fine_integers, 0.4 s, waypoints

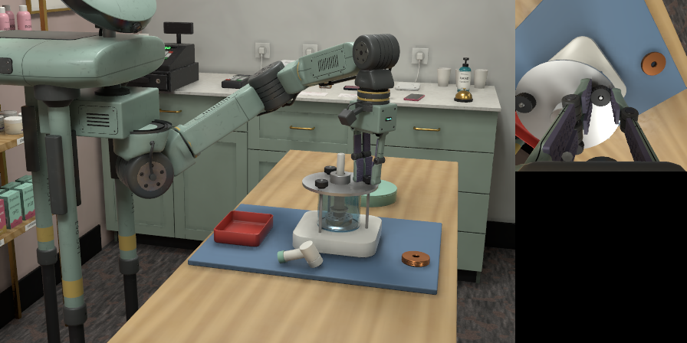R 741 -42 167, 0 0 -100, 80 -60 0, 23. Base. Camera 879 -1408 564, -25 93 -28, 96 26 0
74113,-4220,16650,-28121,-13992,43,2342,0,0,0

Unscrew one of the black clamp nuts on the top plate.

74221,-4084,16657,-18979,-24945,-3,1462,0,4,1
